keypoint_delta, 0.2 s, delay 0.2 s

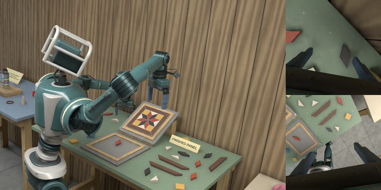R 105 522 1455, 0 100 0, 51 0 -86, 110. L -57 893 2182, 2 98 18, 99 1 -16, 110. Base. Camera 923, 2 32 95, 100 -8 0

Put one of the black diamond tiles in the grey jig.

R500500500 L499509500457499507547500494 B500500500
